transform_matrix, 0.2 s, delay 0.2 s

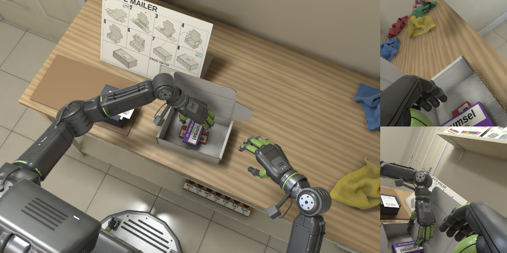R 458 -268 1083, 8 53 -84, 53 69 48, 50, tips 15 14 124, 21 79 125, 4 79 125, -13 79 122, -27 82 109. L 542 -54 904, 1 0 -100, -17 99 0, 64, tips 15 -7 124, 21 -86 126, 4 -86 125, -13 -86 122, -27 -88 109. Base. Camera 126 -263 2058, 32 18 -93, 48 -88 0
right matrix: -0.842 0.534 0.076 0.458 0.487 0.693 0.531 -0.268 0.231 0.485 -0.844 1.083; gripper: 0.050; thumb: 0.015 0.014 0.124; index: 0.021 0.079 0.125; middle: 0.004 0.079 0.125; ring: -0.013 0.079 0.122; little: -0.027 0.082 0.109
left matrix: -0.986 -0.167 0.011 0.542 -0.167 0.986 0.003 -0.054 -0.012 0.001 -1.000 0.904; gripper: 0.064; thumb: 0.015 -0.007 0.124; index: 0.021 -0.086 0.126; middle: 0.004 -0.086 0.125; ring: -0.013 -0.086 0.122; little: -0.027 -0.088 0.109
base: 0.000 0.000 0.000

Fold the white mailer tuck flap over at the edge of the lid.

right index: 0.021 0.080 0.125; ring: -0.013 0.080 0.122
left matrix: -0.986 -0.166 0.010 0.542 -0.166 0.986 0.004 -0.054 -0.010 0.002 -1.000 0.916; little: -0.027 -0.089 0.109
